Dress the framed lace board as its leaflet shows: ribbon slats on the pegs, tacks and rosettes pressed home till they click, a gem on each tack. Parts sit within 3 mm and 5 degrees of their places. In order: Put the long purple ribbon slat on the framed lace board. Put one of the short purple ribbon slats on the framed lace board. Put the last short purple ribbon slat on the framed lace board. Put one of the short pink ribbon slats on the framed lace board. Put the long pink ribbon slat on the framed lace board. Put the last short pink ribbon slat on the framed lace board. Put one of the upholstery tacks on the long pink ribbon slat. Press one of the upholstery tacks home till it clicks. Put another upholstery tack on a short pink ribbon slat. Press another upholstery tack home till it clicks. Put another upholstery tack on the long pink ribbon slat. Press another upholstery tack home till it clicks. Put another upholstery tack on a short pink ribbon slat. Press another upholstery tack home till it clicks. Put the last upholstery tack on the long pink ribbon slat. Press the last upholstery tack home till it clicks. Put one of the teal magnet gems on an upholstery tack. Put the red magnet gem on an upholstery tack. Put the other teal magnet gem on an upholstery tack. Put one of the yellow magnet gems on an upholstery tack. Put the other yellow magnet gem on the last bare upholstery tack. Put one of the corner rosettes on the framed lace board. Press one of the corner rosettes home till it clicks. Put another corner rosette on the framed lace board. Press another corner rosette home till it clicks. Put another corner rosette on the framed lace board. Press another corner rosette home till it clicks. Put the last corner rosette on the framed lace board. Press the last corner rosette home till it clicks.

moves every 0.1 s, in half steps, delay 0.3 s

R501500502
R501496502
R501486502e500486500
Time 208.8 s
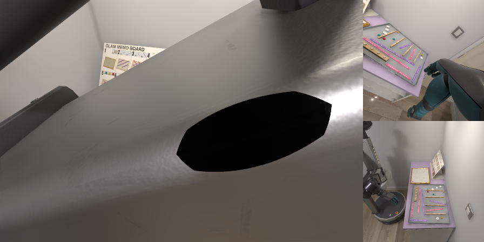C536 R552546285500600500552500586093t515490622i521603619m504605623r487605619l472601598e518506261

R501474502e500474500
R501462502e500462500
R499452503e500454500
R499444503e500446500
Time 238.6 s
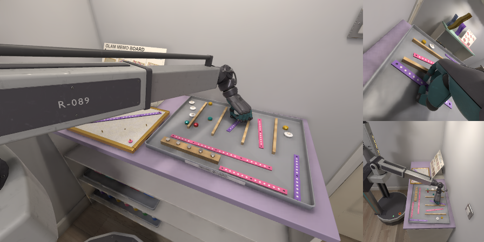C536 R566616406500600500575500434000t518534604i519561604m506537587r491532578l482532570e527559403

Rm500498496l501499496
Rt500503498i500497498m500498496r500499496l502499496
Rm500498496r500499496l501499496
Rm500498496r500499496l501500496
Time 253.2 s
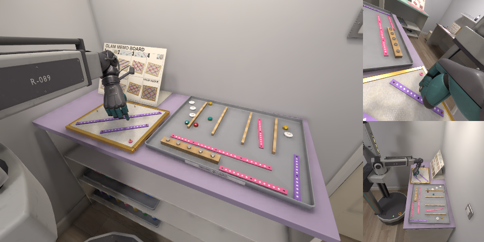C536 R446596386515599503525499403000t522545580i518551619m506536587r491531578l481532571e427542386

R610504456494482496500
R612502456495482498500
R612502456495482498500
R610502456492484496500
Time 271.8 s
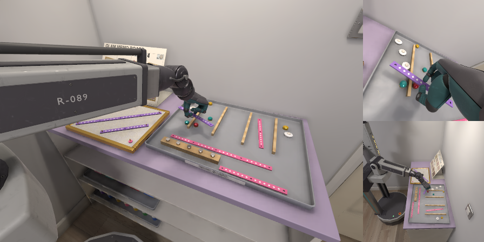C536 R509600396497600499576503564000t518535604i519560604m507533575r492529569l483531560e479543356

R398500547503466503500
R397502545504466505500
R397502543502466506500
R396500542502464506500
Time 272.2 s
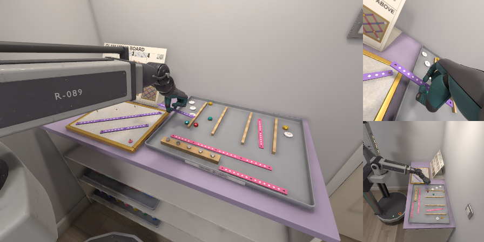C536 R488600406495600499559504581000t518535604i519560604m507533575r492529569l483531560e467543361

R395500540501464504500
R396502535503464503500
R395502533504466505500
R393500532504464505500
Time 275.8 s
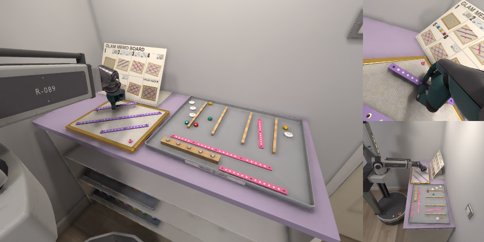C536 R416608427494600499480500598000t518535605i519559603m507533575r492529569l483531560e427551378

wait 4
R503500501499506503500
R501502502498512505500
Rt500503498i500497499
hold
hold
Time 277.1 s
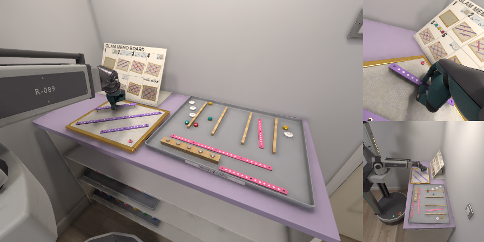C536 R416608427492600498484501599000t518535605i519559604m507533575r492529569l483531560e426551378

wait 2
R503502501499498504500
R503504501500496506500
R503506501
R504508499
R504508499
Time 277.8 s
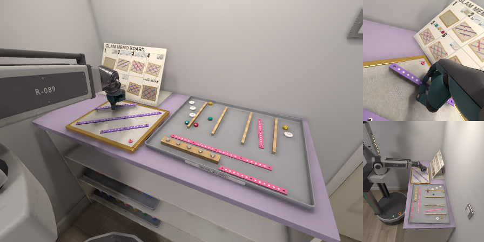C536 R416609428491600498483500599000t518535605i519559604m507533575r492529569l483531560e427551378

R502506499
hold
R503500501
hold
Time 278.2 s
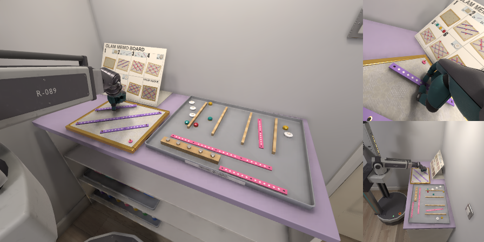C536 R416610427490599498483500598000t518535605i519559604m507533575r492529569l483531560e428553378

hold
R502502499
R502506499
R503508501
R503506501
R503506501
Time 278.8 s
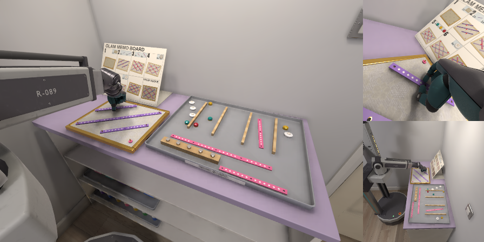C536 R416611427490599498483500598000t518535605i519559604m507533575r492529569l483531560e428553378

hold
R502504499
hold
hold
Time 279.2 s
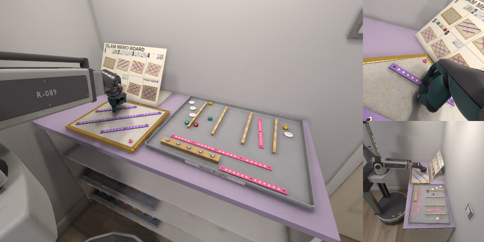C536 R416612427490599498483500598000t518535605i519559604m507533575r492529569l483531560e428554378

Ri500498499
Rt500501500i500499500r500500499
Rt500499500i500501500r500500499
Rr499500500
Rt500498500r499500500
Ri500502501r500500499
Rt500496500i499504501r500500499
Rt500496500i499506501
Ri499506501
Ri500503501m500501503r500500503l500500502
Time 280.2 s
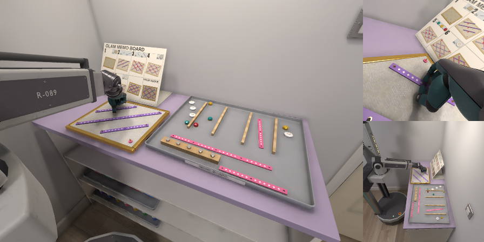C536 R416613427490599498483500598000t517534604i519560604m507533575r491529569l483531561e427555378

Ri500500501m500502505r500501503
Ri500499500m500502507l500500502
Rr500501503l500500502
Rm500500502l500500502
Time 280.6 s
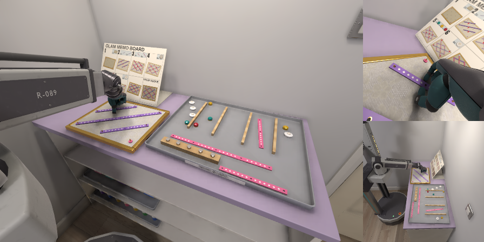C536 R416613427490599498483500598005t517530604i518566605m507533576r492529570l483531561e427555378

Rl500500502
R503498501l500500503
R503492501
R503486501m500501502r500500501l500501502
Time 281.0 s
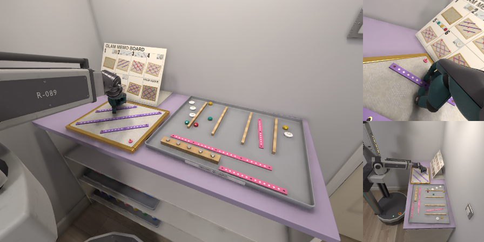C536 R416613427490599498483500598005t517529604i518566605m507534582r492530574l483531564e427555378

R502482499m500501503r500501502l500501502
R504478499t500499499i499501500r500501502l500501502
R514466497500502500500m500501503r500501502l500500504
R530458494497508499500t500499500l500500503
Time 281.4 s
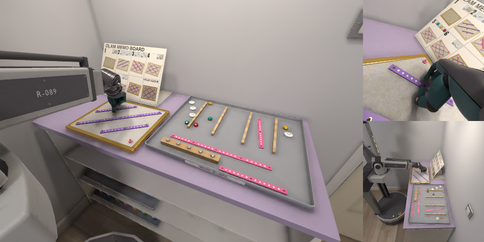C536 R416611427490599498483500598005t517529604i518565605m507535583r492530575l482531566e427554378

R560470485497520499500i500501500
R587488477497532499500
R603500474497536499500l500501501
R608502474497538497500
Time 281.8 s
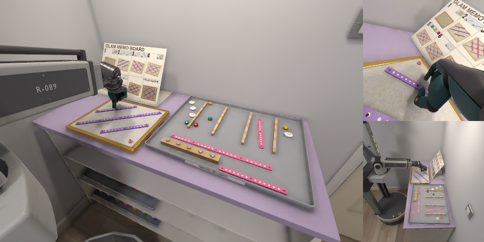C536 R420604426490600498487501599007t517529604i518566605m507536586r492532578l482532569e429548377

R609502474497538497500
R608500474497538497500
R607500472496538495500
R607500472496538495500
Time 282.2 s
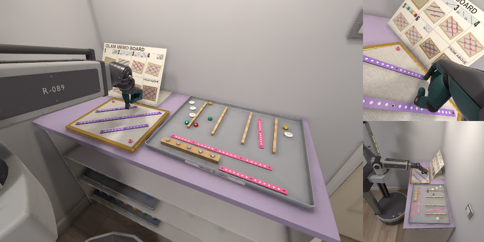C536 R441603421491600499513503599008t517529604i518567605m507536586r492532578l482532570e439546371

R607500472496538495500
R608502474497538497500
R608502474499538496500
R608500474498538494500
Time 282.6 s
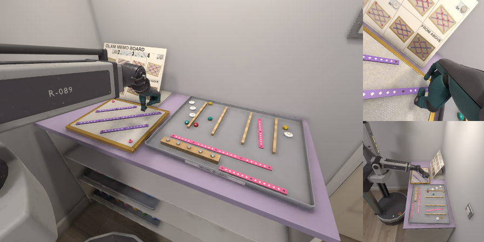C536 R463603416492600499539504592008t517529604i518567605m507536586r492532578l482532570e450546367

R608500474496538495500
R608500474497538497500
R607502472499538496500
R607502472499538496500
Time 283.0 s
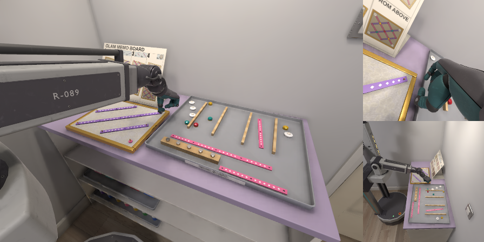C536 R485603410493600500562504578008t517529604i518567605m507536586r492532578l482532570e461546365

R608500474497538497500
R608500474497538497500
R607502472498538494500
R607502472498538494500
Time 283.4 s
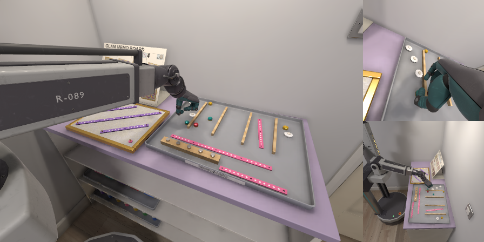C536 R507603405494600500581504559008t517529604i518567605m507536586r492532578l482532570e474546365

R606500475499538496500
R606500475497538497500
R608500474499538496500
R608502474499538496500
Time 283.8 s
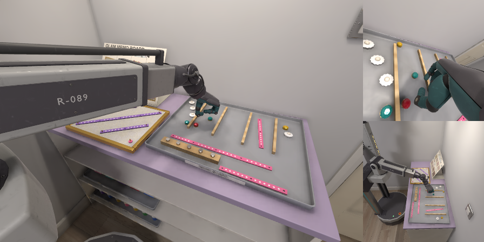C536 R528603399496600500594503535008t517529604i518567605m507536586r492532578l482532570e488546367

R607502472499538496500
R605500473499538496500
R607500472499538496500
R606502475499538498500
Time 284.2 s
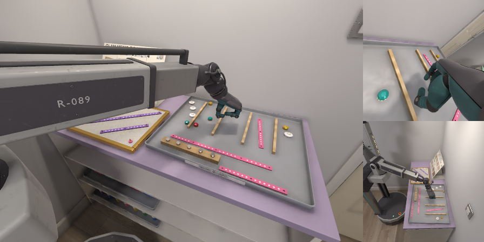C536 R550603394498600501600502509008t517529604i518567605m507536586r492532578l482532570e505547369

R598502478499536498500
R586504480499530498500
R559516485499520498500
R531530493499512498500
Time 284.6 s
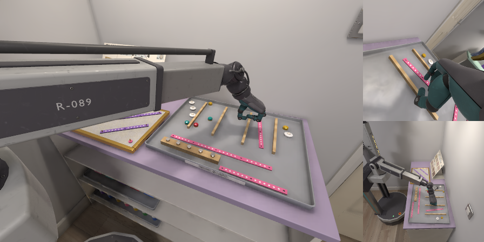C536 R572603388499600501598501482008t517529604i518567605m507536586r492532578l482532570e524548372

R510524499
hold
hold
hold
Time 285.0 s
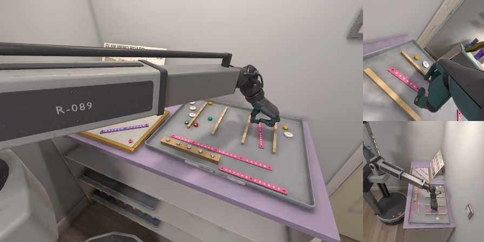C536 R583607385500600501595501469008t517529604i518567605m507536586r492532578l482532570e536551375

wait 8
R498502501
hold
hold
hold
R496482489
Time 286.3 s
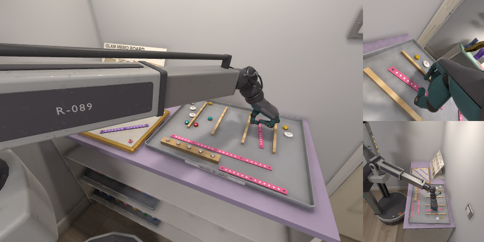C536 R582608385500600501595500469008t517529604i518567605m507536586r492532578l482532570e536552375

R491468474
R485474452
R480494439498502501500
R485518452
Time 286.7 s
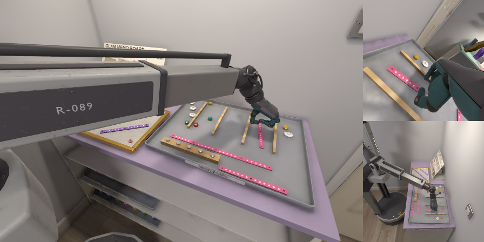C536 R582605384500600501595500469008t517529604i518567605m507536586r492532578l482532570e536551374

R492530477
R498526494
hold
hold
